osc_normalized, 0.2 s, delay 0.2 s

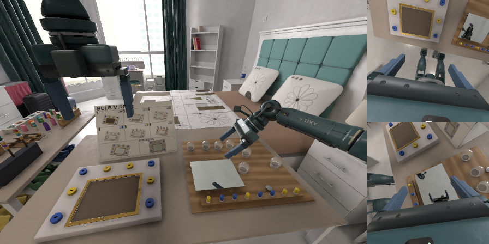R 540 -225 995, 7 66 -75, 98 -19 -8, 110. L 395 134 1231, 0 0 -100, 0 -100 0, 110. Base. Head -6 29. Camera 120 -10 1351, 87 -9 -49, -11 -99 0

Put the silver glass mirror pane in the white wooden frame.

[0.016, -0.149, -0.060, -0.215, -0.016, 0.074, -1.00, 0.000, 0.000, 0.000, 0.000, 0.000, 0.000, -1.00, 0.000, 0.000, 0.000, 0.000, 0.000]
